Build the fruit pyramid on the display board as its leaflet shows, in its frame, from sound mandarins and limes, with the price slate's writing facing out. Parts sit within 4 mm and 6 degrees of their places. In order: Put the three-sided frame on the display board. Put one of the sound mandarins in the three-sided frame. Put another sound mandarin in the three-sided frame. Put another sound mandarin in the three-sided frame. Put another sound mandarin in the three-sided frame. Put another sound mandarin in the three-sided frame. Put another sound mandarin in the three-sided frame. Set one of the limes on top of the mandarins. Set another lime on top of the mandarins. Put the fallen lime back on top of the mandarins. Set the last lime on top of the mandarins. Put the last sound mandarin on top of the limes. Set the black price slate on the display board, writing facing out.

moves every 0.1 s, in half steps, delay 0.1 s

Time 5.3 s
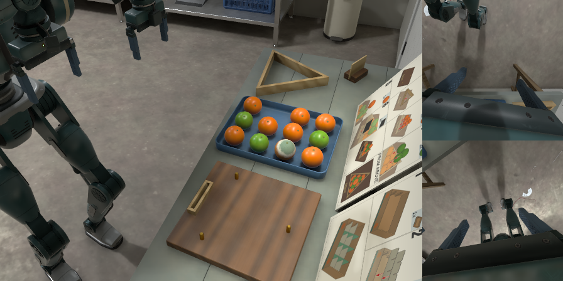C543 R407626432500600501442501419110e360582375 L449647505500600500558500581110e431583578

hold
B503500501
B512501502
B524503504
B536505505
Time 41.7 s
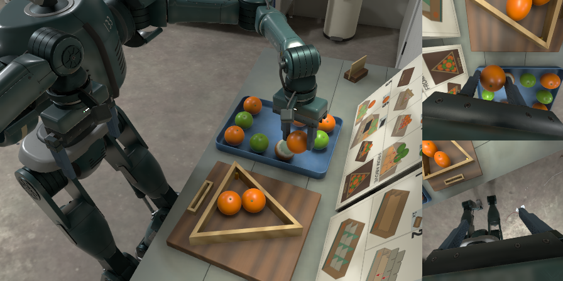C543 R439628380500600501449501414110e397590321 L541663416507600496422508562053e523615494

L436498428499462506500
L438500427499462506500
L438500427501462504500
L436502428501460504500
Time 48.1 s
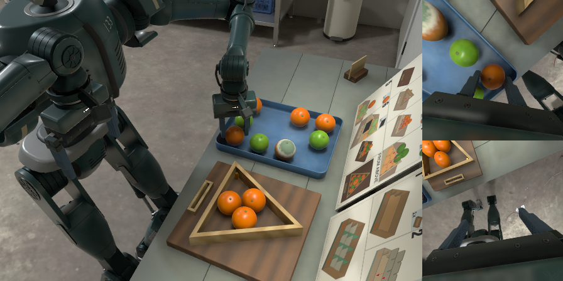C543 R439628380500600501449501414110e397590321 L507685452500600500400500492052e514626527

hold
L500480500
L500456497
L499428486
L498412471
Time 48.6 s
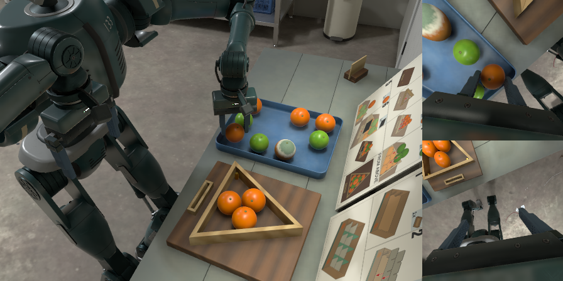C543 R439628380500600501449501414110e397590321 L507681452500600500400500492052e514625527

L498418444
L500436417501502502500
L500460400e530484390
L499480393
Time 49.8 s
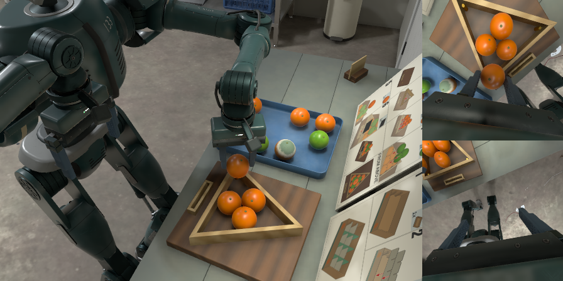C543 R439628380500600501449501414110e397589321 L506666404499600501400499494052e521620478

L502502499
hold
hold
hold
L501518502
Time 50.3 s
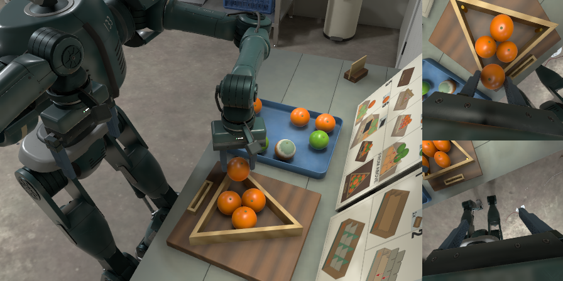C543 R439628380500600501449501414110e397590321 L507667403500600500400500494052e521621477

L503536500
L503552500499500498500
L503556500
L500548500
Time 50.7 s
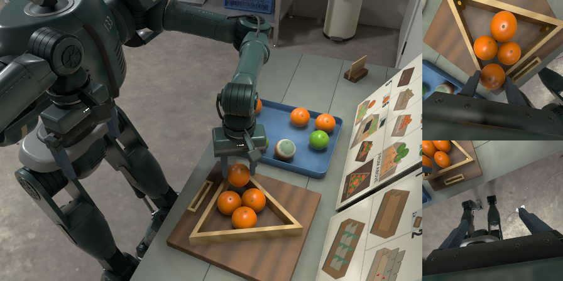C543 R439628380500600501449501414110e397590321 L507673403500600500400500494052e520624478

L502530499500500500510
L500514500500500500509
hold
hold
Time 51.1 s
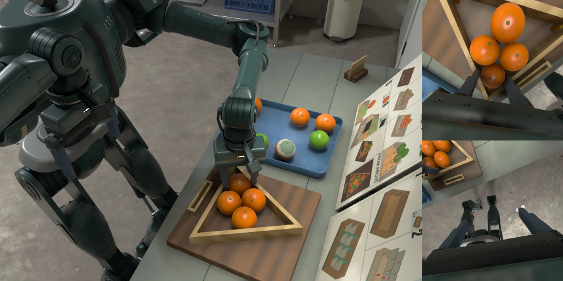C543 R439628380500600501449501414110e397589321 L507680403500600500400500494058e520627478

hold
hold
L501482502
L506460508
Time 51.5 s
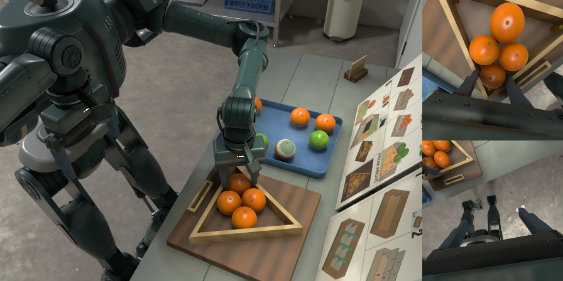C543 R439628380500600501449501414110e397590321 L507681403500600500400500494061e520627478

L524444532
L542444559500500500508
L557458580
L563476588
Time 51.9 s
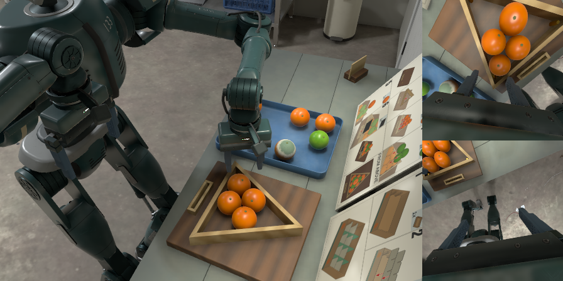C543 R439628380500600501449501414110e397590321 L512671410501600500400501494062e522622485

L567488592
L567492592501498502500
L567496592
L568498591
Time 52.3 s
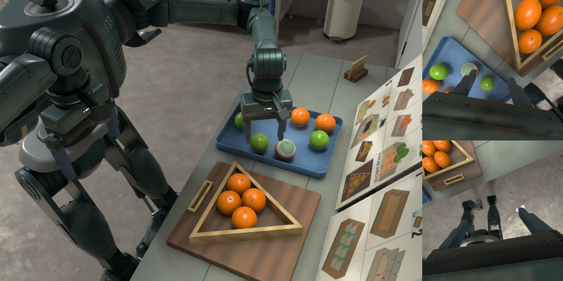C543 R439628380500600501449501414110e397590321 L526667429500600500400500494069e522619504

L568498591500500500500
L567496592
L568498594500498500500
L567504592
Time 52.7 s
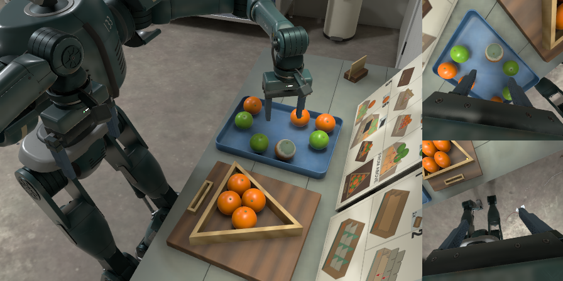C543 R439628380500600501449501414110e397590321 L538667446500600500400500493069e518618521

L562518586500498500500
L555528574
L536534548
L516534521
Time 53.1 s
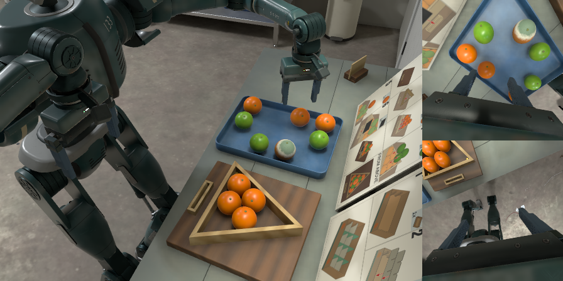C543 R439628380500600501449501414110e397590321 L552669464500600500400499492069e514617531

L504522505
L500508500
hold
hold
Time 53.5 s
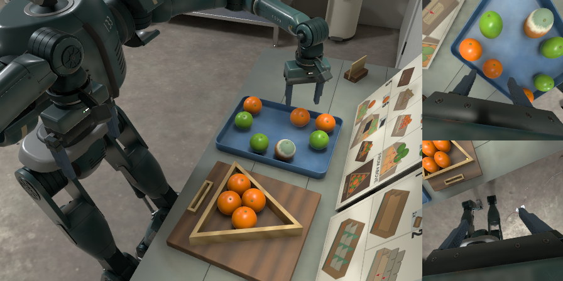C543 R439628380500600501449501414110e397590321 L555675469500600500400500492069e513619532

hold
L500514500500500500494
L500528500
L500542500
L500548500
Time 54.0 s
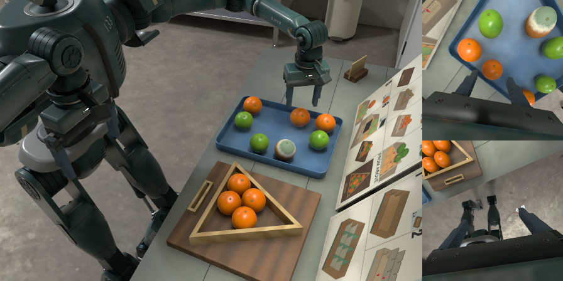C543 R439628380500600501449501414110e397590321 L555677469500600500400500492063e513620532

L500542500
L500528500499500498500
L502514499
hold
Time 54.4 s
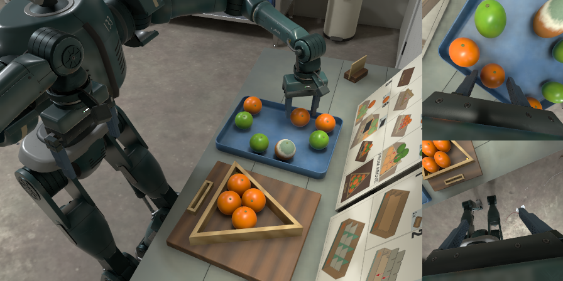C543 R439628380500600501449501414110e397590321 L555686469500600500400500492063e513622531

L500500500
L500500500500500500485
hold
L500500500
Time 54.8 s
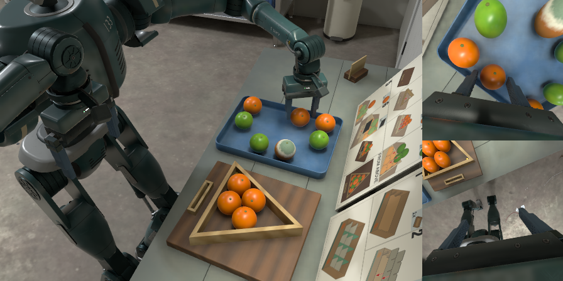C543 R439628380500600501449501414110e397590321 L555686469500600500400500492062e513622531

hold
hold
hold
L500480500
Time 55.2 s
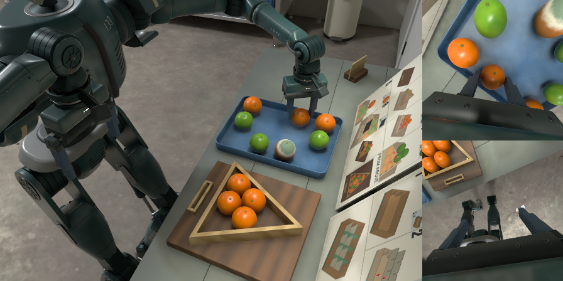C543 R439628380500600501449501414110e397590321 L555686469500600500400500492052e513622531

L499458498
L493428490500508500500e504470502
L483410478500516500500
L469414456500522500500
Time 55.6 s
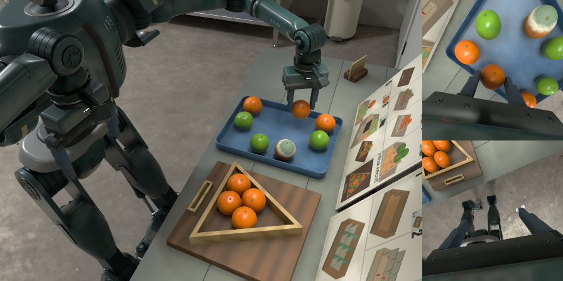C543 R439628380500600501449501414110e397590321 L555676468501600500400501496052e513619532

L455432434501526502500
L445458416501530502500
L442478409500530500500
L439494406500530500500
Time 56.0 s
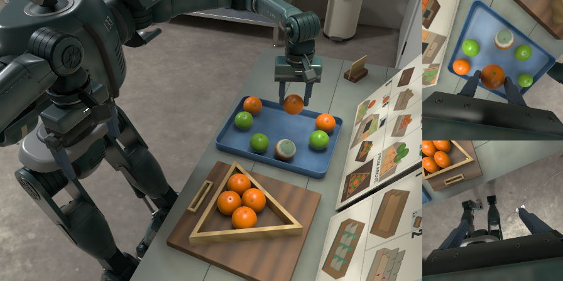C543 R439628380500600501449501414110e397590321 L545663453500600500401500515052e517616525

L438498407500530500500
L436500405500530500500
L438500404500530500500
L439500406500528500500
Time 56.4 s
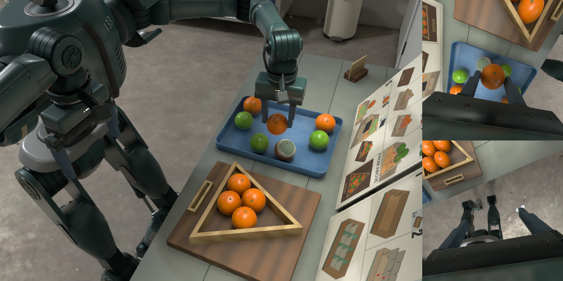C543 R439628380500600501449501414110e397590321 L533663436500600500406500534052e521617510

L439500406500528500500
L436500405500530500500
L436500405500530500500
L438500404498530501500
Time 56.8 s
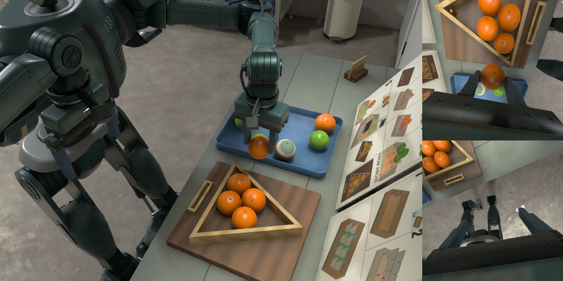C543 R439628380500600501449501414110e397589321 L518663413500600501417500556052e523618491

L439498406498530501500
L438500407499530498500
L438502407499528498500
L440506410500528500500
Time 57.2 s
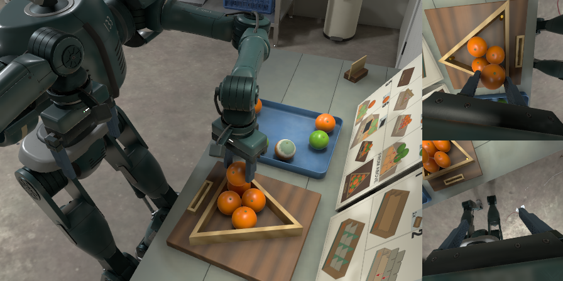C543 R439628380500600501449501414110e397589321 L505663393500600500431500572052e519617470

L448508417498526501500
L463514440497520500500
L479518468499512498500
L492514489
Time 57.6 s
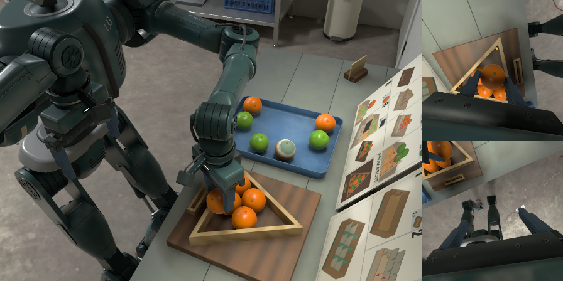C543 R439628379500600501449501414110e397589321 L495665379500600500443500582052e511617453

L496506495
hold
L500500500
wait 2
L500518500
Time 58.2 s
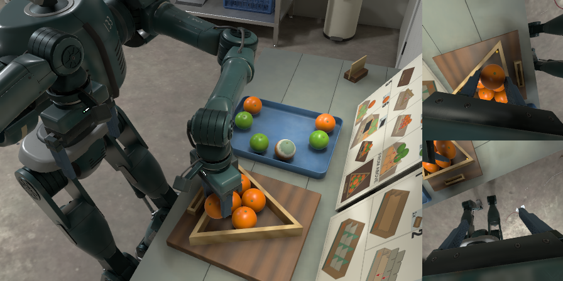C543 R439628380500600501449501414110e397590321 L494667378501600500445500583052e510617451

L500540503
L500558503501500502500
L500560500
L500548500
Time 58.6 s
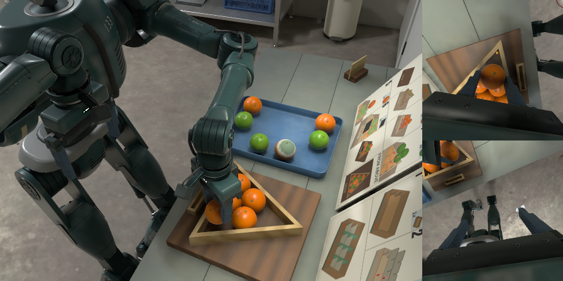C543 R439628380500600501449501414110e397590321 L494674378500600500445500583052e510621452

L500532500500500500510
L500514500500500500509
hold
L500506500500500500500
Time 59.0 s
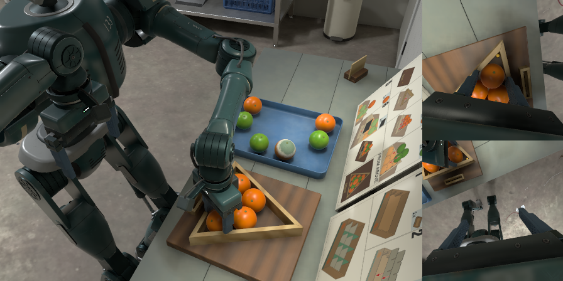C543 R439627380500600501449501414110e397589321 L494681378500600500445500583061e509624452

hold
hold
L500488503
L502468509
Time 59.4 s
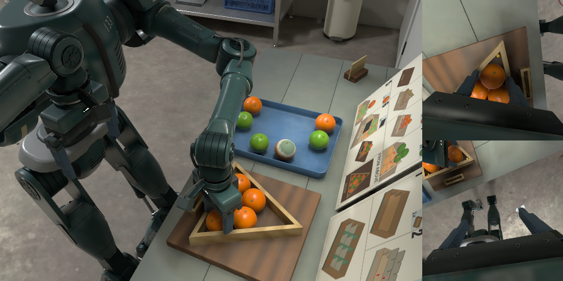C543 R439628380500600501449501414110e397590321 L494681378500600500445500583061e509624452

L508448531500492500500
L516442558500484500508
L522454583500478500500
L526470598501474502500
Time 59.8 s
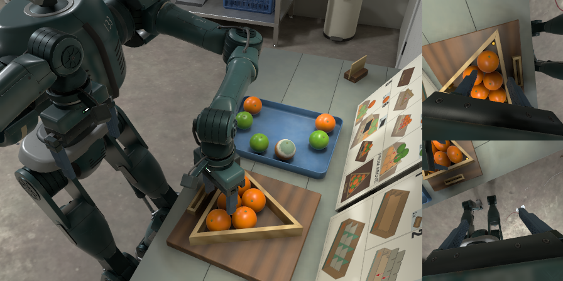C543 R439628380500600501449501414110e397590321 L496670386500600500439500579069e513620458

L527486605501472502500
L525494606501472502500
L526498608503472500500
L528498607503474500500
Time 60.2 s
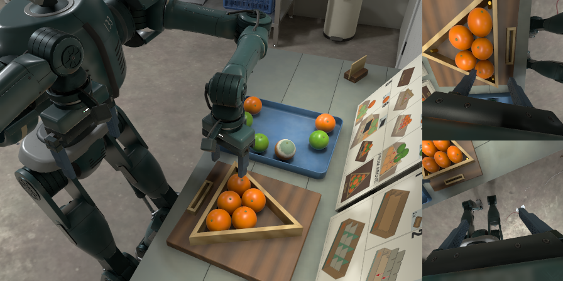C543 R439628380500600501449501414110e397590321 L502667408500600499424500565069e521620478

L528498607501474502500
L528498607500472500500
L528500607500472500500
L527500605501472502500
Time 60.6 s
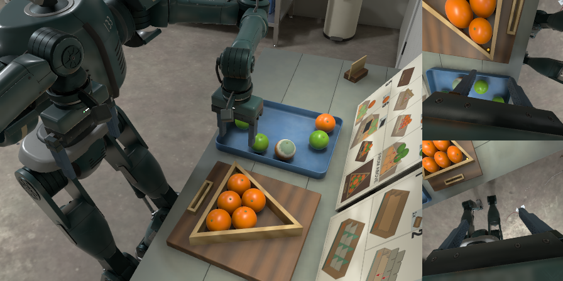C543 R439628380500600501449501414110e397590321 L508667430500600499413500549069e522620502

L528498607501472502500
L528498607503474500500
L527498605502474499500
L528498604500474500500
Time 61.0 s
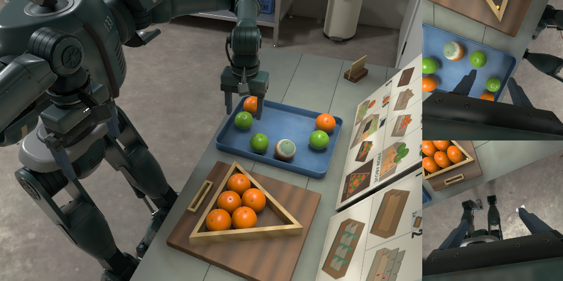C543 R439628380500600501449501414110e397590321 L514667453500600500405500531069e516618525

L528502604501472502500
L528506604501472502500
L525518596500474500500
L521530584500476500500
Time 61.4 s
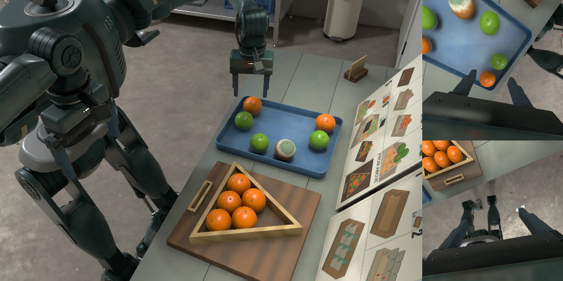C543 R439628380500600501449501414110e397590321 L520667474499600500401499511069e504614546

L514534555502484499500
L507532522502490499500
L504520505
hold
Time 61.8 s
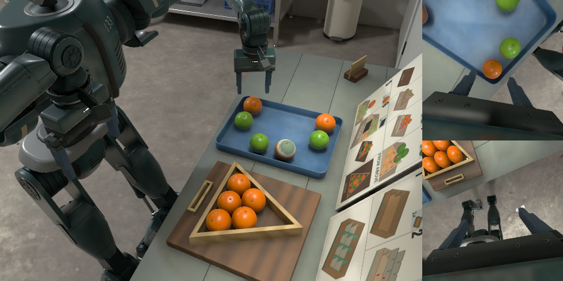C543 R439628380500600501449501414110e397590321 L522673484500600500400500501069e495612554

L500502500
hold
hold
hold
L500512500500500500494
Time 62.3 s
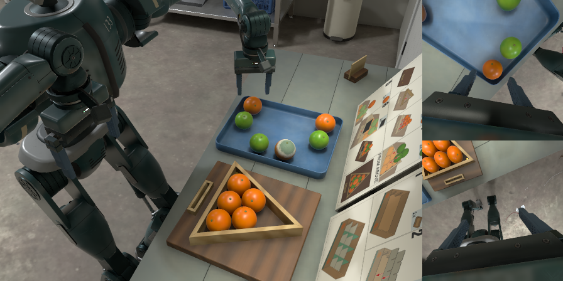C543 R439628380500600501449501414110e397590321 L522675484500600500400500501069e495612554

L500528503
L500542503
L500546503
L500538503
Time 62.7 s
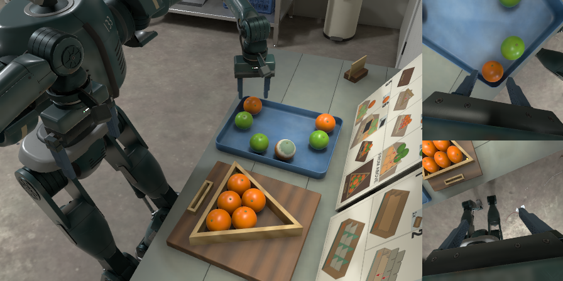C543 R439628380500600501449501414110e397590321 L522680484500600500400500501063e495613554

L500526500
L502514499
L500506500
hold
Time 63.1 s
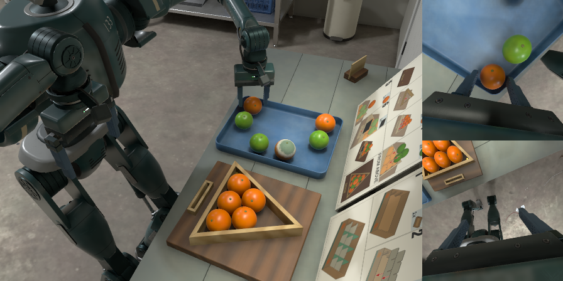C543 R439628380500600501449501414110e397590321 L522686484500600500400500501063e496614553

L500500500500500500485
hold
hold
hold
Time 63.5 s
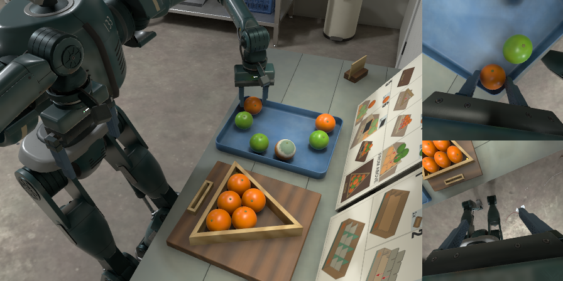C543 R439628380500600501449501414110e397590321 L522686484499600500400499501055e496614553

hold
hold
L500480500
L499458498500498500500
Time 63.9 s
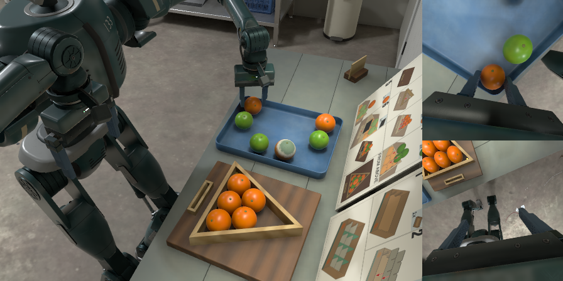C543 R439628380500600501449501414110e397590321 L522686484499600500400499501052e496614553

L499432488500492500500
L499414476500484500500
L500416450500478500500
L501432424500472500500e556506445
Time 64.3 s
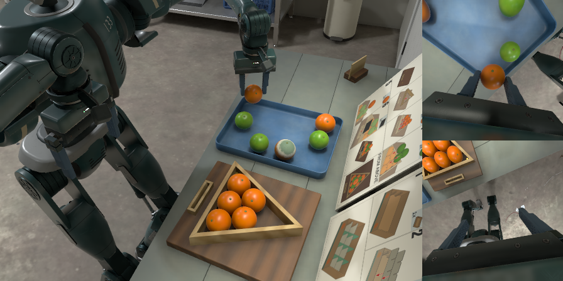C543 R439628380500600501449501414110e397590321 L522673482500600500400500495052e496613553

L501458404500470500500e570508423
L502476396500470500500e570510407
L501490392500468500500e564516402
L501496392500468500500e555516396
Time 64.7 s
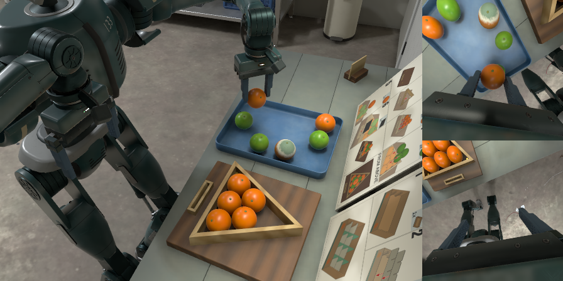C543 R439628380500600501449501414110e397590321 L523663461500600500404500471052e510615538

L500500390500470500500e546512395
L500500390500470500500e538506394
L503500390499468498500
L503498390499468498500
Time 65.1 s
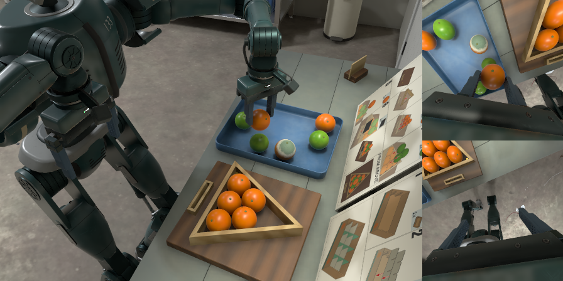C543 R439628380500600501449501414110e397590321 L522663438499600500413500450052e520617516

L501498392499470498500
L501498392499470498500
L501500392499468498500
L503500390500468500500
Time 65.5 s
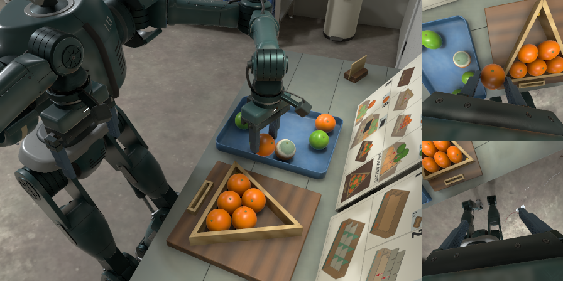C543 R439628380500600501449501414110e397590321 L523662415500600500427500432052e523618493

L503500390499470498500
L501502392499470498500
L502506396499470498500
L504512405497472500500
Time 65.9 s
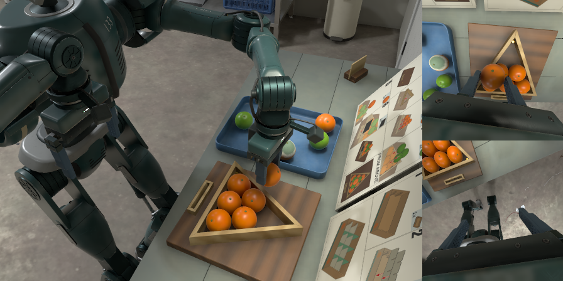C543 R439628380500600501449501414110e397590321 L522663392499600501444500417052e519616469

L504518435497480500500
L503520468499488498500
L504514489
L502506496
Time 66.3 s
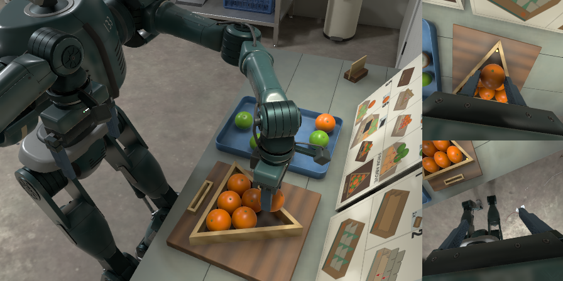C543 R439628380500600501449501414110e397590321 L523666380499600500455500411052e512616455

hold
hold
hold
L500520500
L500540500
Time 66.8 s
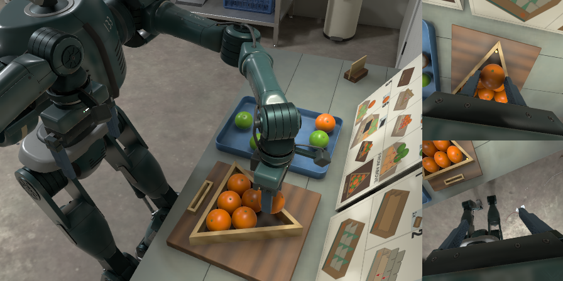C543 R439628380500600501449501414110e397590321 L523667380500600500456500410052e512616454

L500558500
L502562499
L500552500
L499532498499500498510
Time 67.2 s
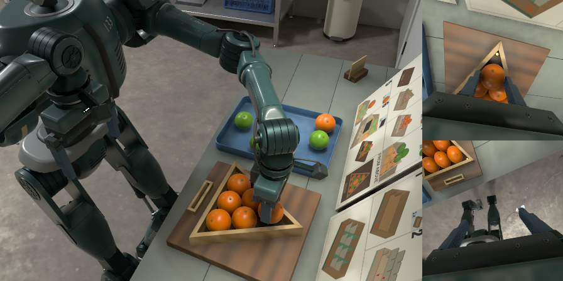C543 R439628380500600501449501414110e397590321 L523678380500600500455500410052e511622454

L500514500499500498509
L500510500
hold
hold
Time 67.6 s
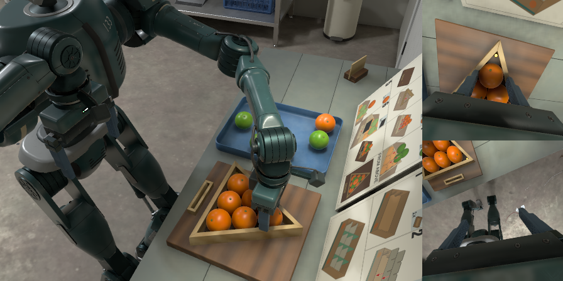C543 R439628380500600501449501414110e397590321 L522681379500600499455500411060e511623454

hold
L502490506
L503470510
L502448529500510500500
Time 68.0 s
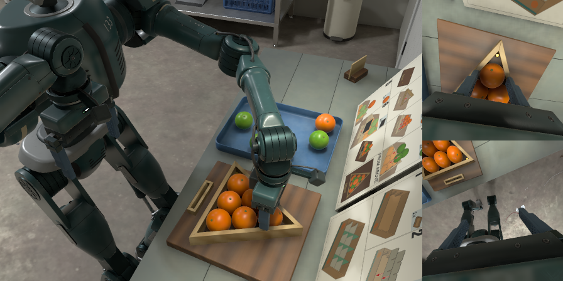C543 R439628380500600501449501414110e397590321 L523680380500600500455500410061e511623454

L500442553500522500505
L499452576500532500500
L500470587501536502500
L501484594501538502500
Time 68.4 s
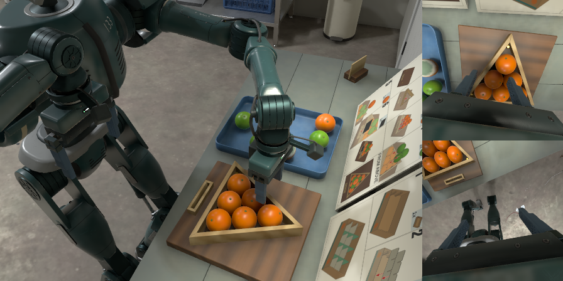C543 R439628380500600501449501414110e397590321 L523669392501600499441500419066e517619465

L499492596501538502500
L500496597501538502500
L500498597501538502500
L500500597501538502500
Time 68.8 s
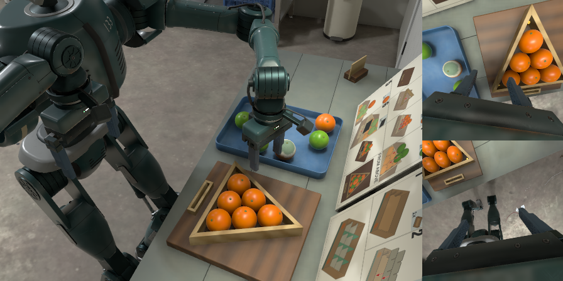C543 R439628380500600501449501414110e397590321 L523667411501600499421500438066e522619485

L499502596501538502500
L499504596501538502500
L501510594501538502500
L501522584501536502500
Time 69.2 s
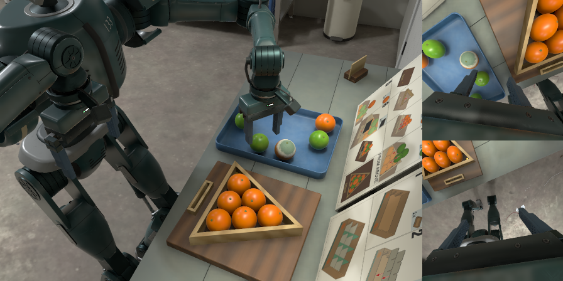C543 R439628380500600501449501414110e397590321 L523668429500600499409500459066e522619505

L500532570500532500500
L500534543500522500500
L500528517503512500500
L501518502
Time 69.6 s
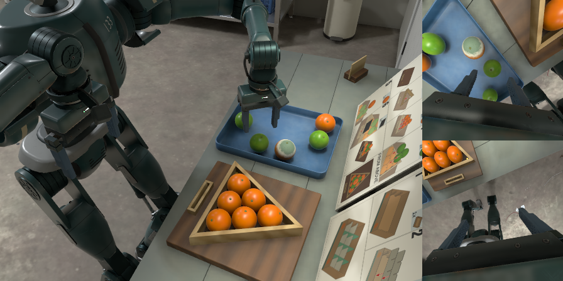C543 R439627380500600501449501414110e397590321 L523674444500600499402500482066e518620520

L500508500500502500500
hold
hold
hold
